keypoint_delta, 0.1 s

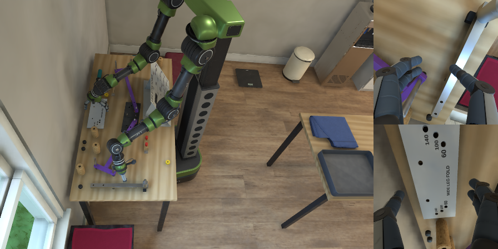R -369 1581 1192, 2 100 0, 100 -2 5, 122, tips 0 -70 145, 12 69 147, -12 69 146. L -132 1562 731, 12 99 13, 29 9 -95, 52, tips 0 35 145, 12 -34 147, -12 -34 147. Base. Camera 2446, 12 81 58, 99 -15 0

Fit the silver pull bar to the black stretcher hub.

R500500500505500501496500500t500500500i500500500m500499500 L506509459511495497538497494t500500500i500500500m500501500 B500500500
